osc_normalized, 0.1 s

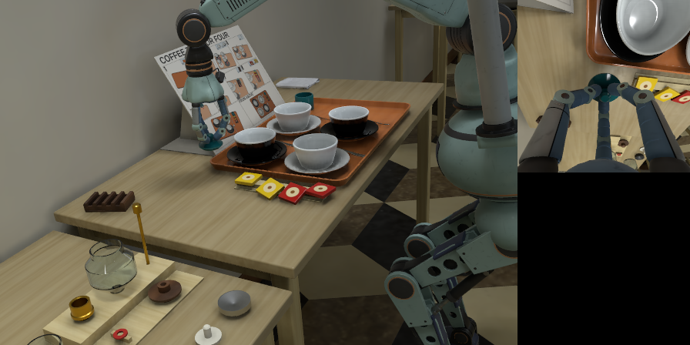R 491 379 869, 1 -1 -100, -92 39 -1, 13, tips 0 -13 147, 13 8 147, -14 8 146. Base. Camera -246 1337 1305, 49 -77 -41, -86 -49 -11

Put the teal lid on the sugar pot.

[0.026, -0.153, 0.038, 0.001, 0.004, -0.082, 0.99, 0.000, 0.000, 0.000, 0.000, 0.000, 0.000, 0.000, 0.000, 0.000, 0.000, 0.000, 0.000]
